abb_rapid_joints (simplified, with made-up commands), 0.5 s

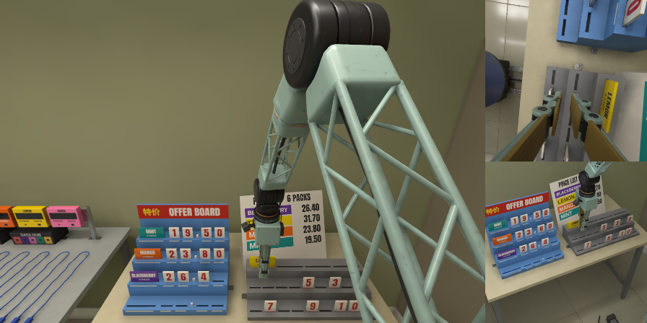R joints -10 37 113 2 30 -81, 723 131 181, 0 2 -100, 100 0 0, 18. Torso joints 167. Base. Camera 73 210 857, 94 0 -34, 0 -100 0
MoveAbsJ [-10.3,37.3,112.8,1.8,29.5,-81.4], v10, fine, tool0;
g_MoveTo 18.0;
Set_torso [166.9];
Set_base [0.0,0.0,0.0];

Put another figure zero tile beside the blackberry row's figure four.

MoveAbsJ [-0.4,37.1,116.2,0.0,26.9,-89.7], v300, fine, tool0;
g_MoveTo 24.0;
Set_base [-0.1,0.0,0.0];
